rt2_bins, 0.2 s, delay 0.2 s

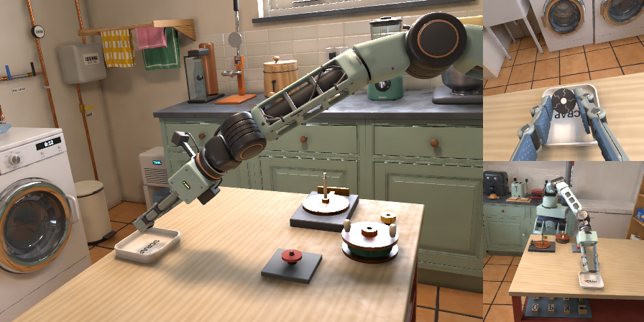R 807 439 76, 74 29 -61, 36 -93 -1, 36. Base. Camera 119 920 431, 63 -72 -30, -77 -63 -9

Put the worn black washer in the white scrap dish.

0 129 128 111 128 128 128 200 128 128 128
